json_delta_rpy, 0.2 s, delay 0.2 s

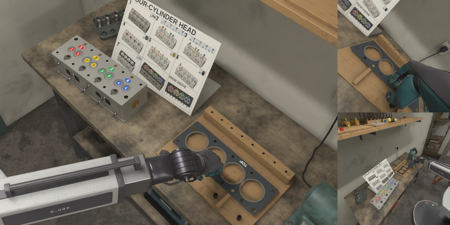R 670 -76 83, 2 -9 -100, 96 29 -1, 22, tips 15 29 122, 24 66 123, 6 66 122, -8 31 78, -18 32 71. Base. Camera 266 -555 1274, 29 51 -81, 87 -50 0

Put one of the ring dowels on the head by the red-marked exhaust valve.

{"arm": {"position": {"x": 1.6, "y": -18.1, "z": -10.3}, "rotation": {"roll": -0.3, "pitch": -0.1, "yaw": 0.7}}}
